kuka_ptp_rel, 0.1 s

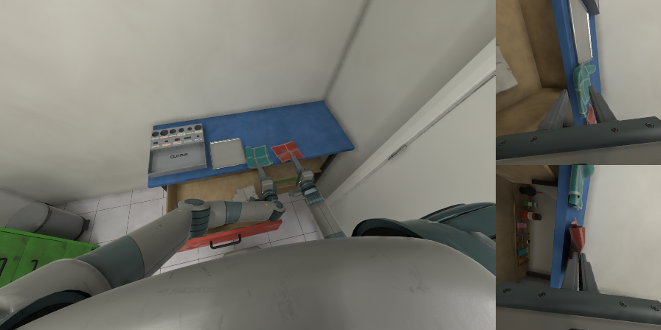R joints -11 13 2 81 -6 12 109, 587 -366 820, 99 0 -14, 14 0 99, 4. L joints 35 -12 -109 58 -30 -82 26, 557 -171 805, 94 0 -34, 34 0 94, 46. Torso joints 897. Base. Head -12 58. Camera 121 -17 1608, 52 -11 -85, -21 -98 0

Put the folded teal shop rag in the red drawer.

R: GRIP(2.0)
L: PTP_REL {A1 0.49, A2 0.72, A3 0.06, A4 0.79, A5 0.25, A6 1.20, A7 -0.06}
